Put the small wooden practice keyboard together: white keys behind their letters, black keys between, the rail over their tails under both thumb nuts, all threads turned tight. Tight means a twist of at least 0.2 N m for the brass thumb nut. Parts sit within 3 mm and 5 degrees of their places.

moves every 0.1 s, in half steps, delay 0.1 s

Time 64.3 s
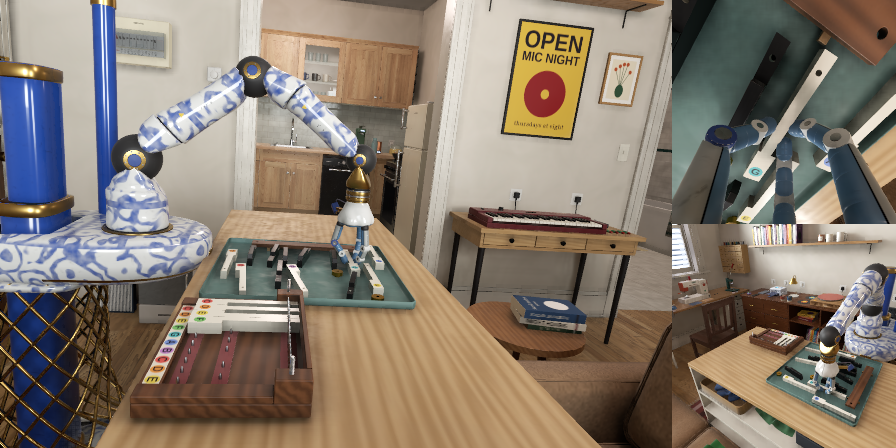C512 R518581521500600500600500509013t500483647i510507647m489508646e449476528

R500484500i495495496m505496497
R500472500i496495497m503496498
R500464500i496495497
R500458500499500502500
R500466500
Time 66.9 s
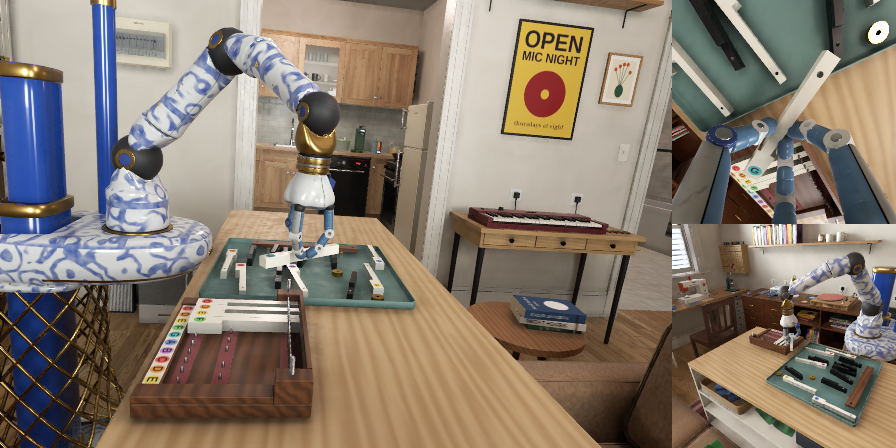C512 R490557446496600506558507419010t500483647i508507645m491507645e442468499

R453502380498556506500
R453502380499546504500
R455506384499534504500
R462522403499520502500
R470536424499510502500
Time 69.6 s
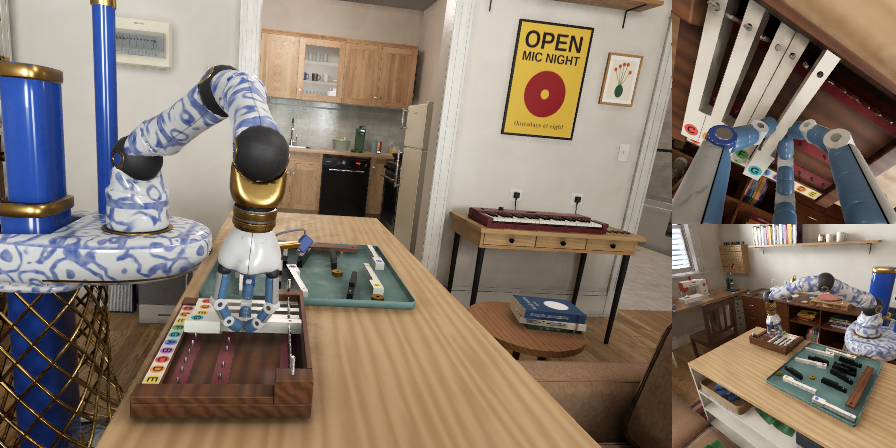C512 R474573403494600508512509401010t500483647i508507645m491507645e446489470

R498512499
hold
hold
R499502502
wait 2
Rt500504498i499497499m500498499
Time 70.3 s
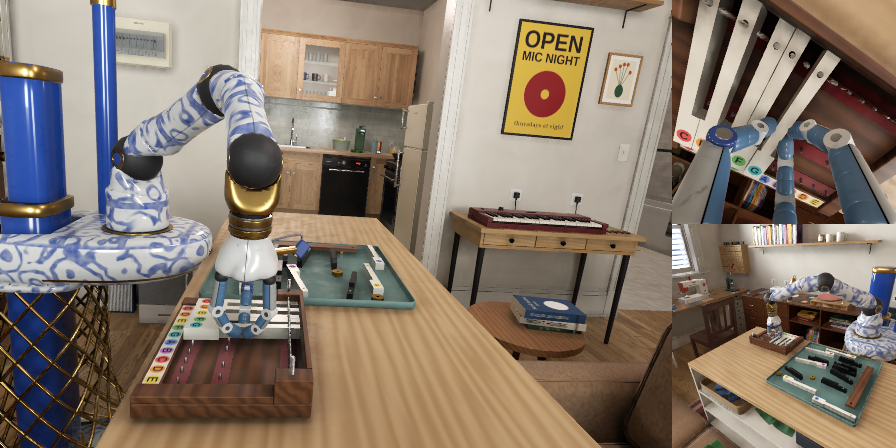C512 R473576403496600509512509401010t500483647i508507645m491507645e446489469

Rt500500499i505500500m496501500
Rt500498500i509503502m492502502
Rt500497500i509503501m492502502
Ri508502501m493502502
Ri504501500m495501501
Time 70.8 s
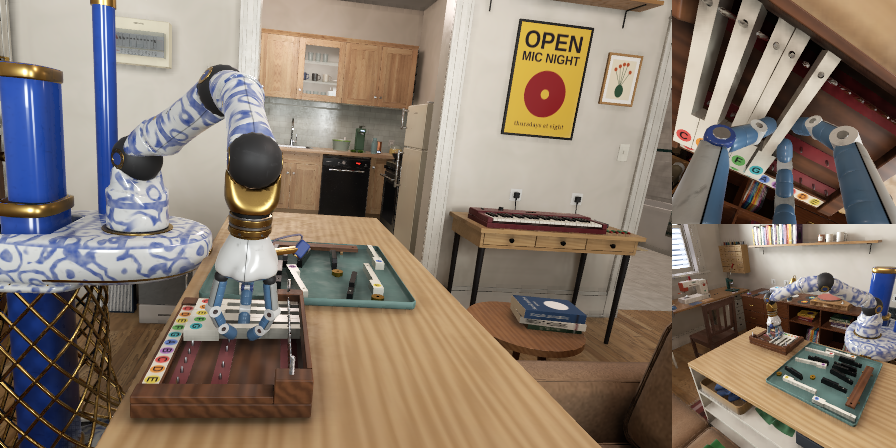C512 R473576403496600509512509401021t500482646i516510646m484510646e446489469

Rt500497501i501500500
Ri499500500
Rt500496501
hold
R500500500t500493501i502501500m494503501
R500486500t500492502
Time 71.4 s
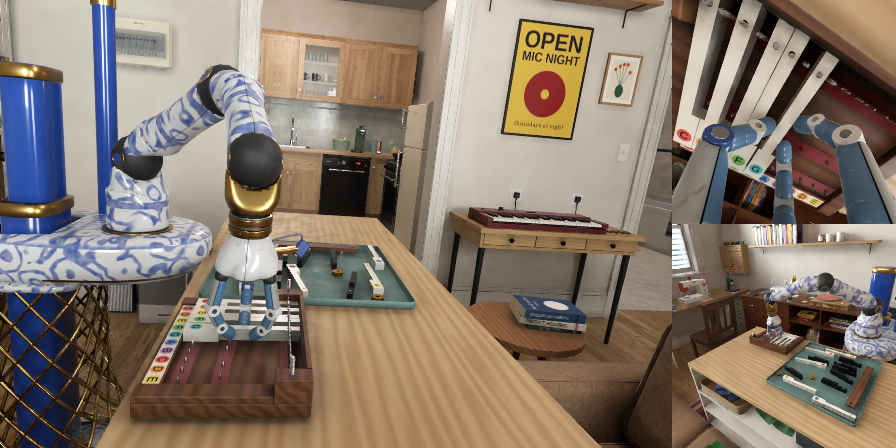C512 R473575403496600509512509401023t500481646i517510646m483510646e446489469

R499470502t500492502
R500454503t500494502m500501500
R503446505t500501499m502499499
R512442523501498498500t500503499
R523442547501496498500t500504499
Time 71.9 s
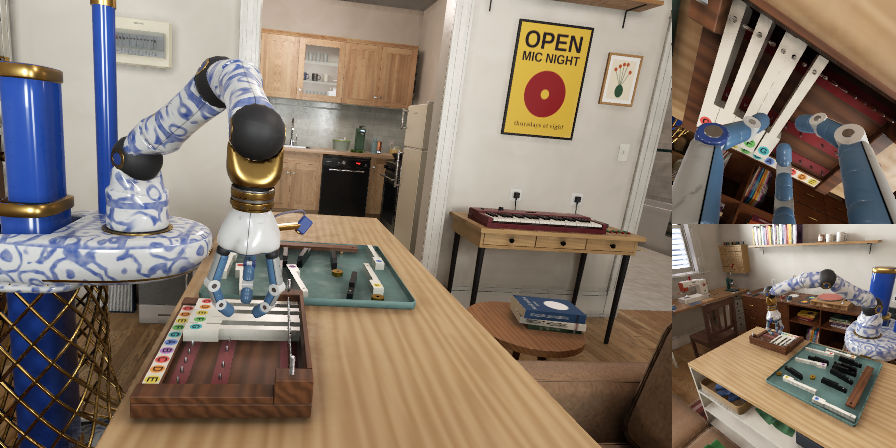C512 R474566404496600508512509401033t500473648i519511647m478512647e444485471

R537462577500490500500
R549486603500480500500
R557498618500468497500
R557500621500460497500e499462581
R557502621500454497500e496468575
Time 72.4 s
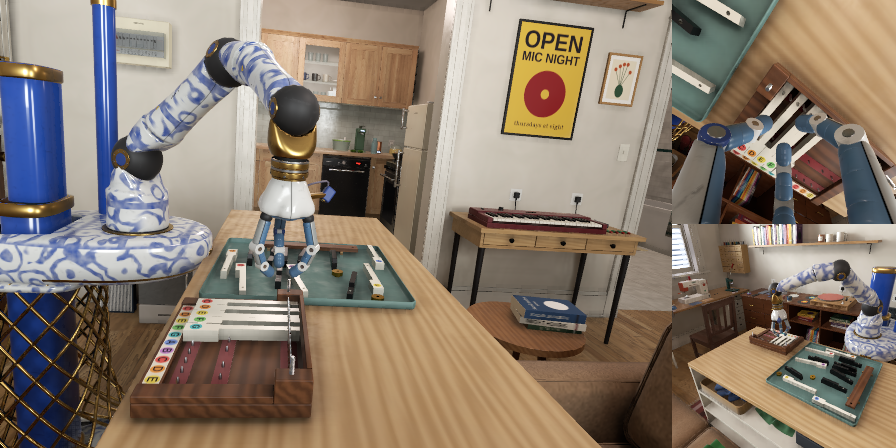C512 R485558428497600507530508405030t500477647i519511647m480511646e444474487

R558502619500450497500e492472567
R557502621501448496500e490476560
R555502619501450496500
R558502619498450496500
R558502619498450496500
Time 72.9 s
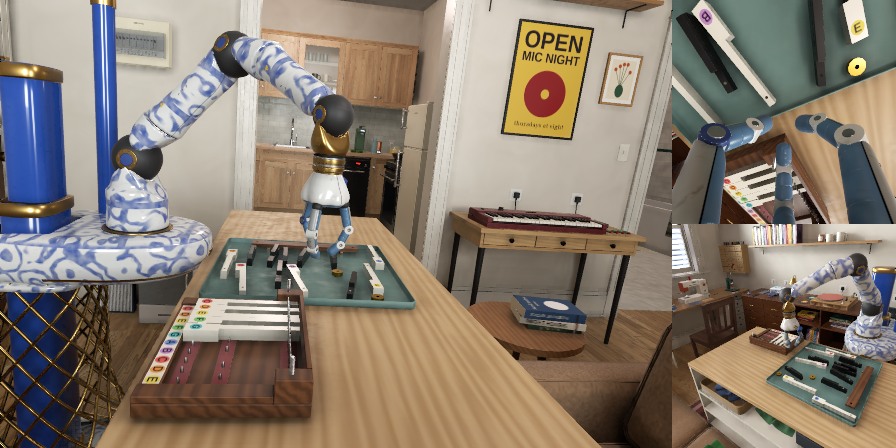C512 R500558460498600505569505428030t500477647i519511647m480511646e443468504

R558502619500450497500
R558502619500450497500
R557502621498450499500
R557502621498450499500
R558502619500450497500
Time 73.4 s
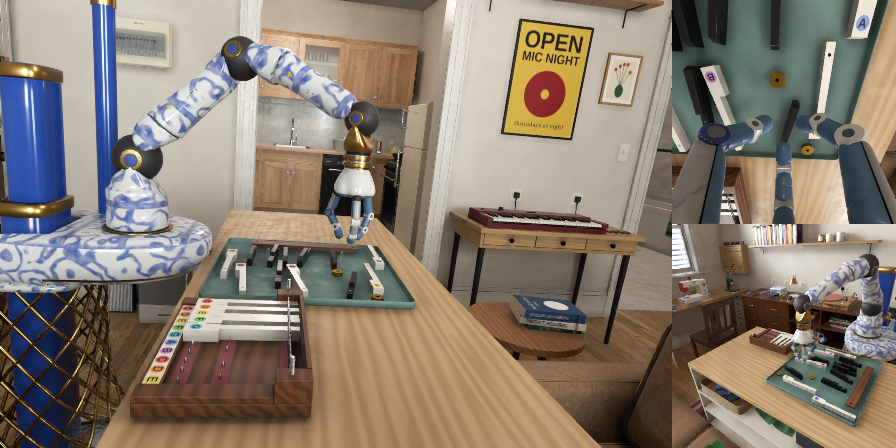C512 R515557492498600502594502466030t500477647i519511647m480511646e444468516

R558502619498452496500
R557502618497456497500
R557504618498464499500
R553514612501474498500
R547526599501484498500
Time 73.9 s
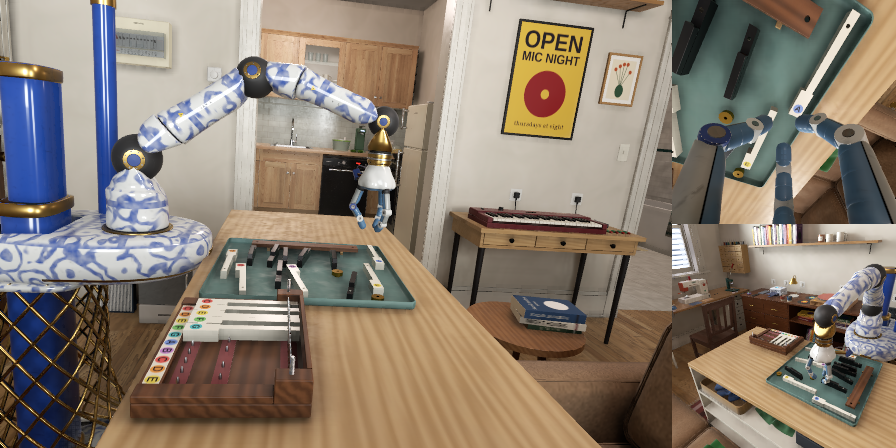C512 R530558524499600500600501505030t500477647i519511647m480511646e450477527

R533544568
R521560540e517540523
R508558515
R502546504
R498526499
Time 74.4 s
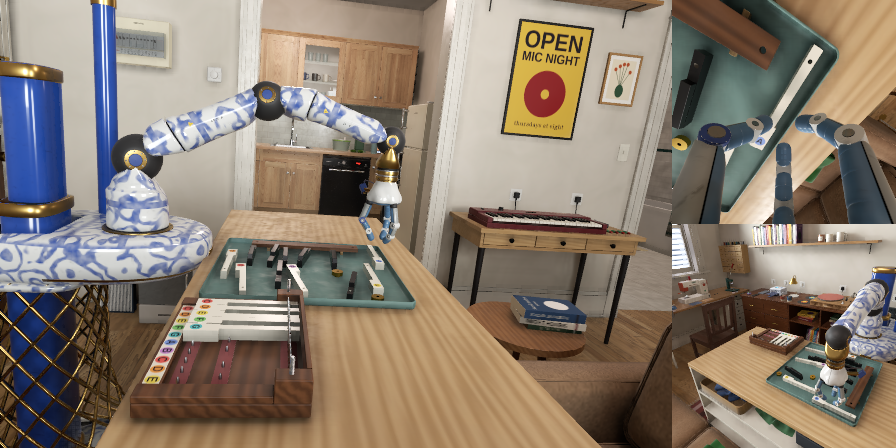C512 R536570537499600500600501509030t500477647i519511647m480511646e457490533

hold
hold
hold
hold
R500518500
R497534500500498497500
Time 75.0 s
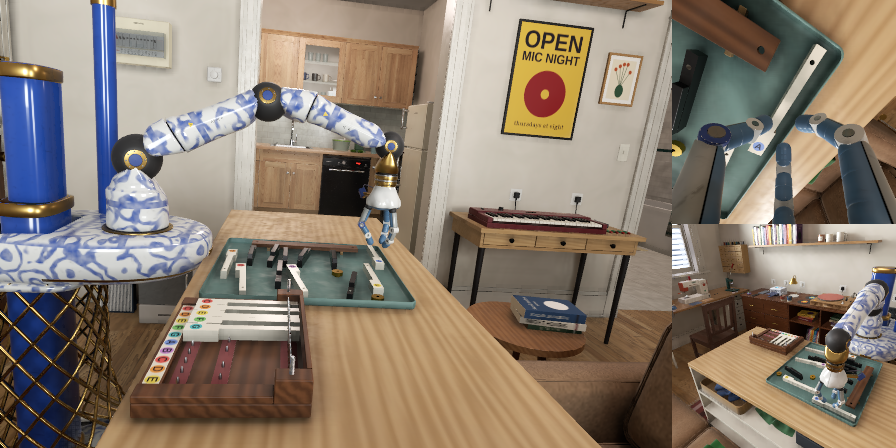C512 R536572537500600500600500509030t500477647i519511647m480511646e457490533

R497540500
R497534500500500500500
R499528502
R500520500
hold
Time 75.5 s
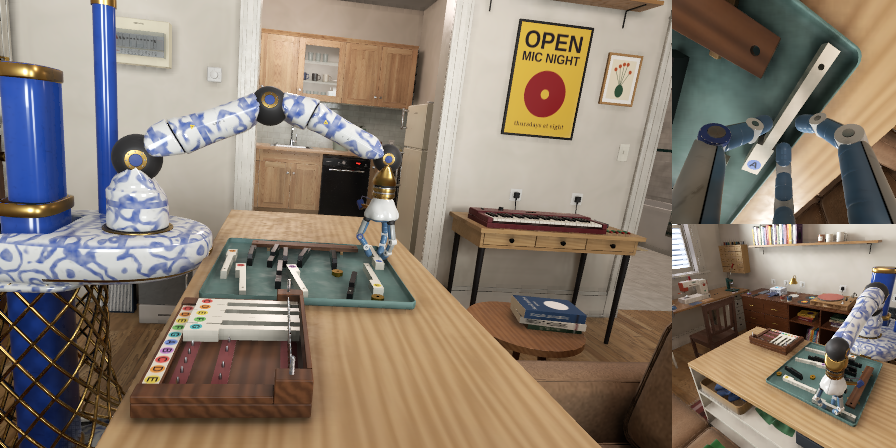C512 R535580537500600500600500510030t500477647i519511647m480511646e458492534

hold
R500502500
Rt500505500i496498500m504498500
hold
Rt500505500i496498500m504498500
Rt500505500i496498500m504498500
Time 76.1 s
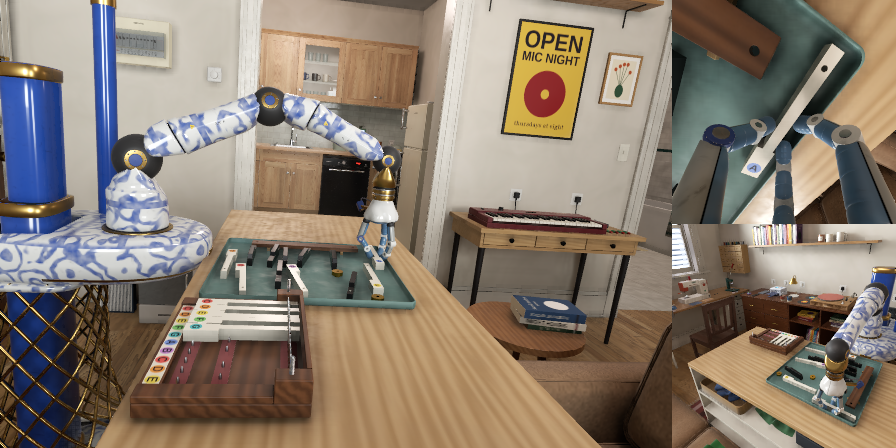C512 R535581537500600500600500510022t500482647i517510647m483510646e458493534

Rt500505500i496497500m504498500
Rt500500499i496497500m502499500
Ri495496500m499500500
Rt500499499i494496499
Rt500504499i497498498m503498499
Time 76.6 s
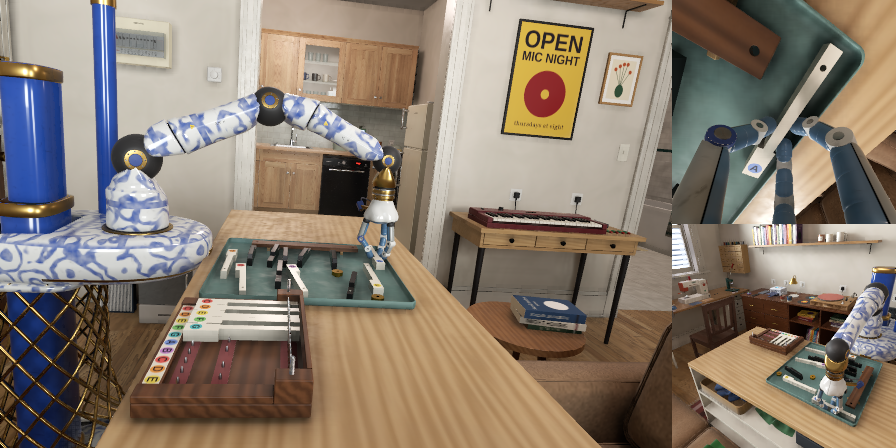C512 R535581537500600500600500510018t500482647i512508648m485509647e458493534

Rt500508497i495496496m508495496
R500500500t500509497
R500494500m505496497
R500482500t500506498i497495498m502496499
R500472500m501496499
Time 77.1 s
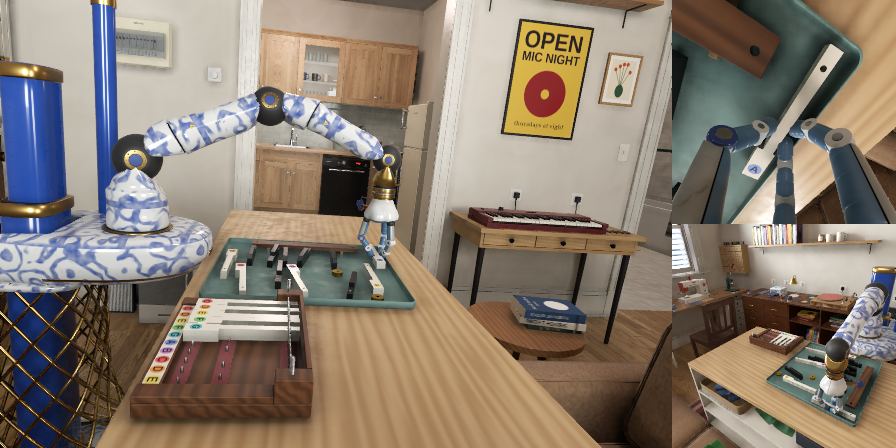C512 R535580537500600500600500510013t500484647i510508646m489508645e458493534

R500464500i497494497
R500458500
R500466500i495496497m504497498
R500484500
hold
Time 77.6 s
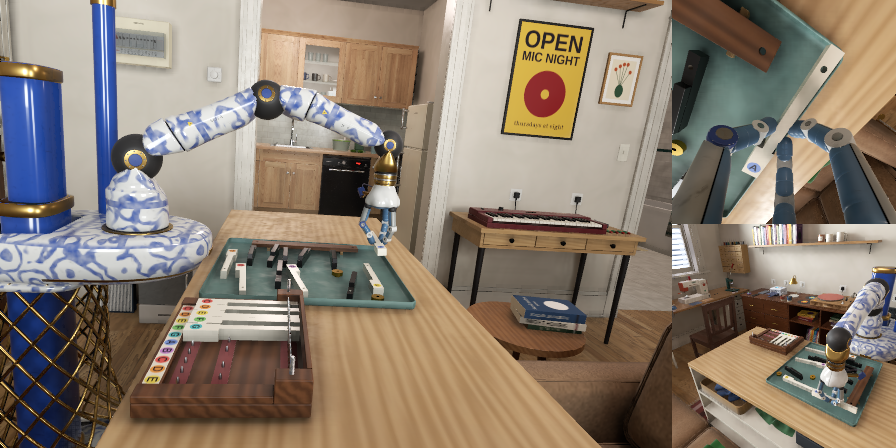C512 R535571537500600500600500510013t500483647i509508646m489508645e457489533

hold
R500482500
R498462499
R491438487
R484430470500502500500
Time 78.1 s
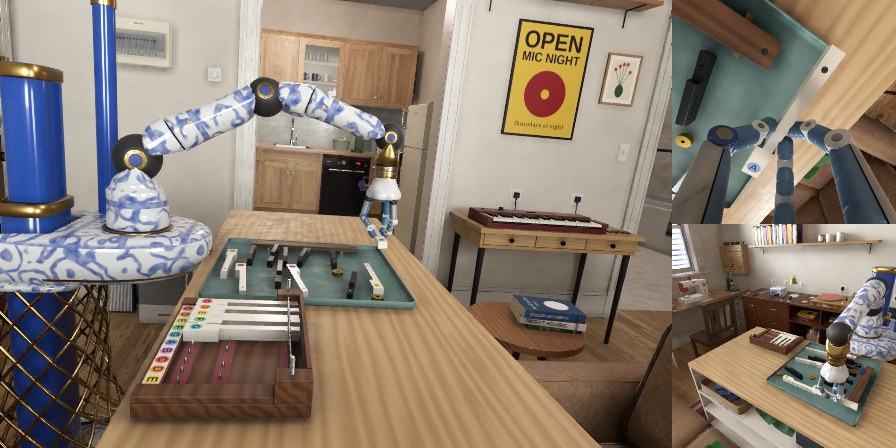C512 R535565537500600500600500510012t500483647i509508645m490508645e456487533

R468444443500510500500
R455470421502518501500
R445488408503530503500
R443498403502542504500i498495498m502496498
R443502403502550504500
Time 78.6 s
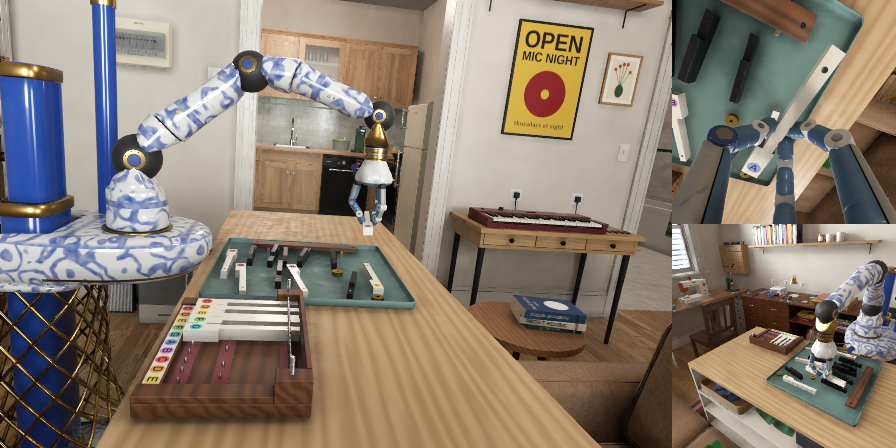C512 R525554519500600502600500493012t500483647i508508645m490508645e447474527

R445502405502554504500e474472478
R443502403503554505500e477478478
R444502406503554505500
R445502405500554506500
R445502405500554506500
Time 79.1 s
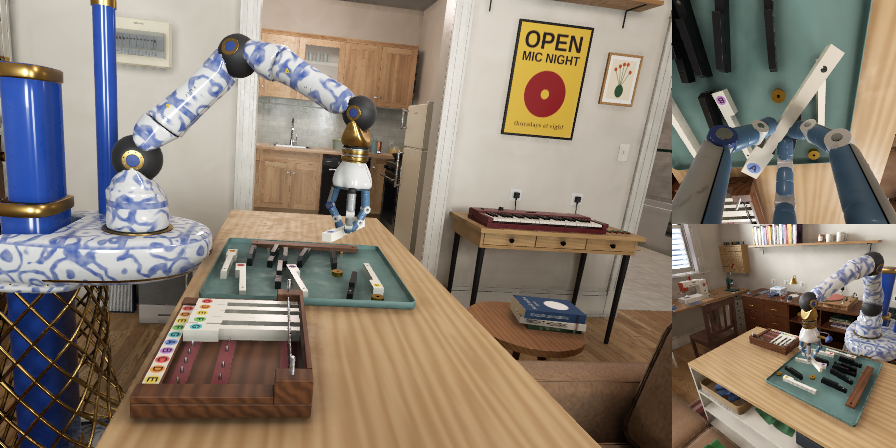C512 R511555493498600505584504447011t500483647i509507645m490507645e441466520

R445502405502554507500
R445502405502554507500
R445502405499554507500
R443502403499554507500
R445502405500552506500
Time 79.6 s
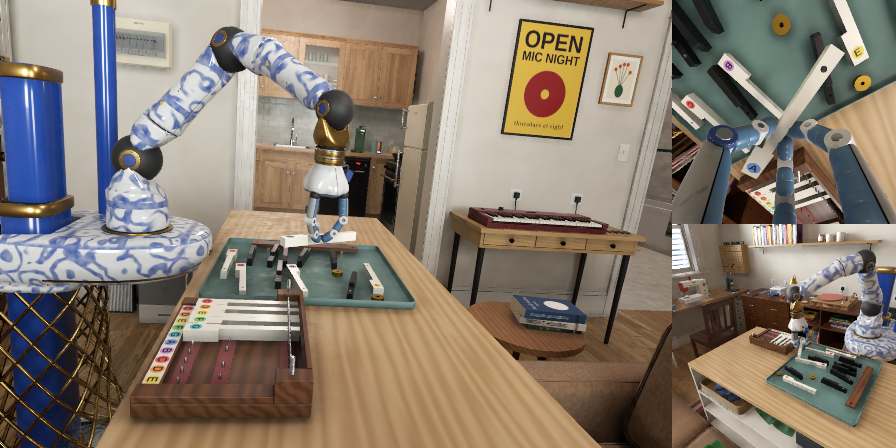C512 R496554468495600507548509413011t500483647i509507645m490507645e439465511

R445502405500548506500
R446502406499538507500
R450502411500528506500
R458502429500516503500
R470502453499506502500
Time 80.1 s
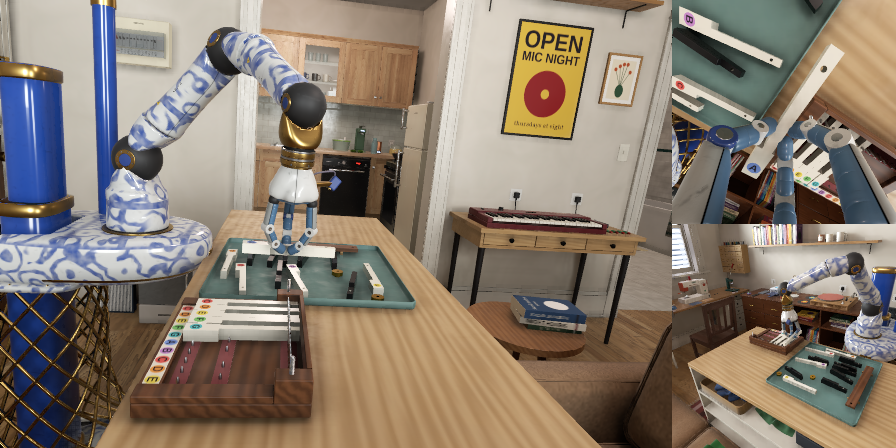C512 R483555443494599510514511402011t500483647i509507645m490507645e441467500

R486502477
hold
R500502500
hold
hold
B499496500
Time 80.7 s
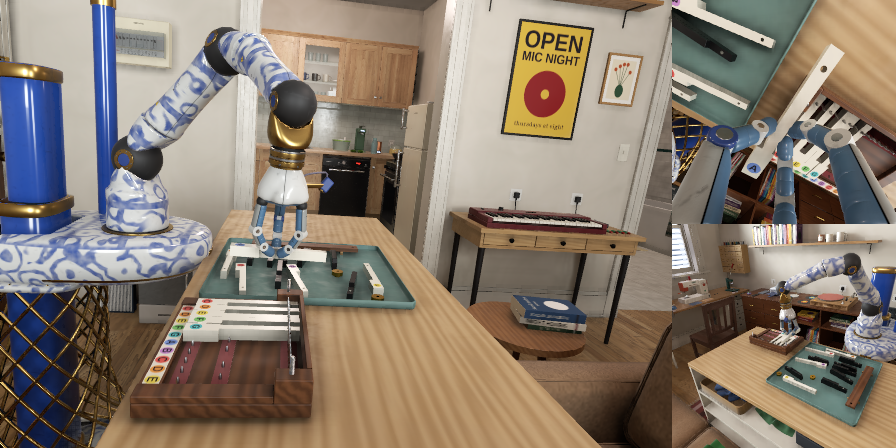C512 R480554439493599510513511401011t500483647i509507645m490507645e441468497

R500502500 B496488500
B494478500
B492470500
B490464500
B488460500
